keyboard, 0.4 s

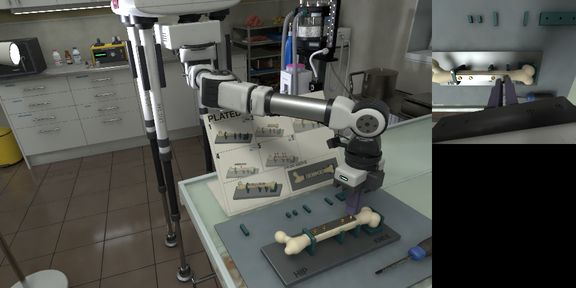R 283 448 521, 0 100 0, 83 0 56, 7. Base. Camera 552, -3 45 89, 100 7 0

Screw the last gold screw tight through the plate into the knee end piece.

> d1 f7 x7
